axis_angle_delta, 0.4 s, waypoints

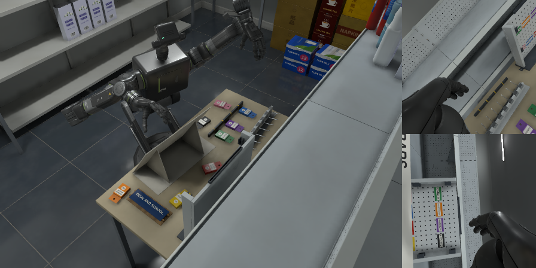R 532 -307 366, 82 -28 -50, 52 74 43, 93, tips 16 -6 124, 22 105 124, 4 99 126, -13 101 122, -28 100 105. L 460 253 474, 0 0 -100, -100 0 0, 96, tips 15 12 123, 21 -106 124, 4 -106 125, -13 -107 122, -28 -104 102. Base. Camera 1405 -706 1279, -57 41 -71, 58 81 0

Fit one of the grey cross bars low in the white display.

right position: 0.0 0.0 0.0; gripper: 3.5; thumb: 0.0 4.9 -0.1; index: 0.0 -0.7 0.2; middle: 0.0 -2.1 -0.1; ring: -0.3 -2.5 0.1; little: -0.4 -2.3 0.8
left position: 0.0 0.0 0.0; rotation: -0.41 -0.91 -0.04 0.1
